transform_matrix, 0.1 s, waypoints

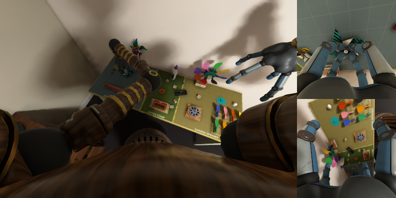R 377 -529 359, 0 1 -100, -8 100 1, 195, tips 0 -110 179, 110 0 179, 0 110 179, -110 0 179. L 758 173 21, 5 -9 -99, -23 97 -10, 24, tips 0 22 179, 23 0 178, 0 -22 179, -23 0 179. Camera 97 -7 762, 43 -2 -90, -5 -100 0
right matrix: -0.997 -0.078 -0.002 0.377 -0.078 0.997 0.007 -0.529 0.002 0.008 -1.000 0.359; gripper: 0.195; thumb: 0.000 -0.110 0.179; index: 0.110 0.000 0.179; middle: 0.000 0.110 0.179; ring: -0.110 0.000 0.179
left matrix: -0.971 -0.233 0.055 0.758 -0.237 0.968 -0.087 0.173 -0.033 -0.098 -0.995 0.021; gripper: 0.024; thumb: 0.000 0.022 0.179; index: 0.023 0.000 0.178; middle: 0.000 -0.022 0.179; ring: -0.023 0.000 0.179

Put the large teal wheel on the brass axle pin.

right matrix: -0.997 -0.078 0.001 0.377 -0.078 0.997 0.003 -0.530 -0.001 0.003 -1.000 0.359; index: 0.109 0.000 0.179; middle: 0.000 0.109 0.179; ring: -0.109 0.000 0.179
left matrix: -0.971 -0.233 0.056 0.758 -0.237 0.967 -0.088 0.172 -0.034 -0.099 -0.995 0.021; gripper: 0.017; thumb: 0.000 0.018 0.180; index: 0.019 0.000 0.179; middle: 0.000 -0.017 0.179; ring: -0.017 0.000 0.179
